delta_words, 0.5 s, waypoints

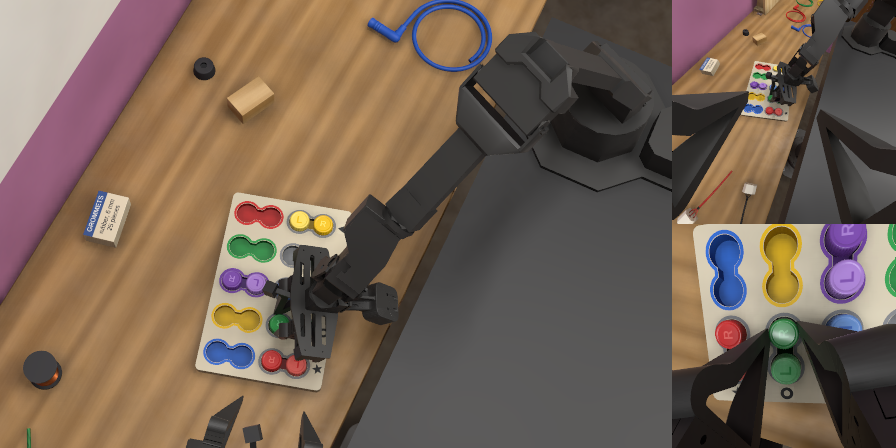R -24 1468 450, -40 92 -1, -2 0 100, 27. L -30 1189 259, 13 58 80, 97 9 -22, 66. Camera 2234, 3 93 38, 100 -3 0

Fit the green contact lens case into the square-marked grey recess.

R right 1 up 29 near 1 tipaway 0 close 10 L right 0 tipaway 0
